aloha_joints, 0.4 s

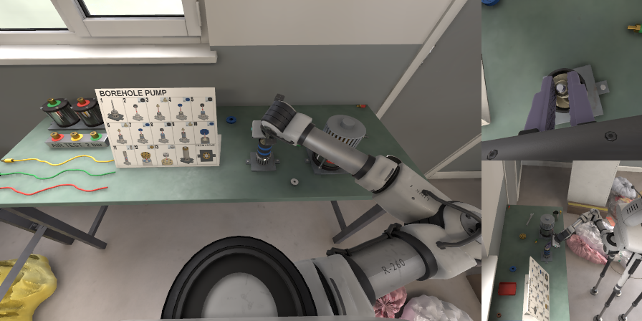R joints 80 89 -83 131 -116 74 55, 724 -101 151, 60 -2 -80, -3 -100 0, 14. Torso joints 611. Base. Camera 245 -1 597, 63 -1 -77, -2 -100 0
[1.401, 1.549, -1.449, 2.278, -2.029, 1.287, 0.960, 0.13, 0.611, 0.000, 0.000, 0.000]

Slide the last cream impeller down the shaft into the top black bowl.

[1.392, 1.518, -1.509, 2.267, -2.076, 1.268, 0.964, 0.00, 0.610, 0.000, 0.000, 0.000]
